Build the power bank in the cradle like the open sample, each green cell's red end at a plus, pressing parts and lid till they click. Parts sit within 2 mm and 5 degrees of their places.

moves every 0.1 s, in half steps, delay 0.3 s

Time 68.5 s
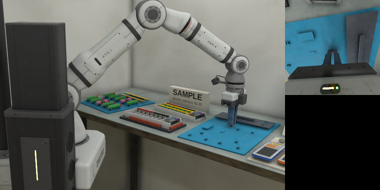C515 R584608560500600500566500575008e503506545

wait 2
R500486500
R497474500
R484470500
R466472499
R439478497
R413486496
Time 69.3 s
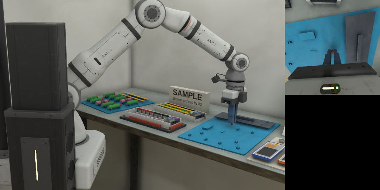C515 R583604560500600500566500575008e501504545

R395490496
R384488496
R376488495500498500500
R376488495
R378488494
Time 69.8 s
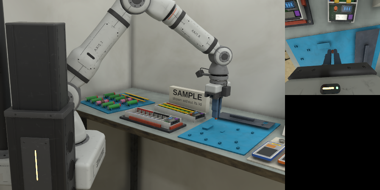C515 R562600559500600500566500575008e483489543

R383488494
R402490497
R425494498
R453504499500498503500
R477510499
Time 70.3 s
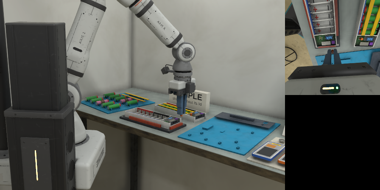C515 R529597557501600500565499576008e458478539

R493508499
hold
hold
hold
hold
